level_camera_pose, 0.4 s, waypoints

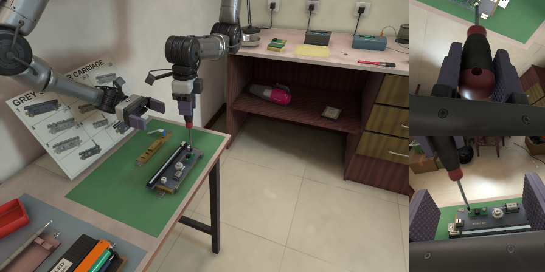R -180 431 699, 90 9 -43, -43 0 -90, 94. L -67 405 693, -1 100 1, 23 -1 97, 32. Base. Camera 621, -2 60 80, 100 4 0
R455608425590509457457500410094 L483601423499600501523499597032 B500500500

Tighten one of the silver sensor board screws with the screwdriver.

L483602423499600500478499598000
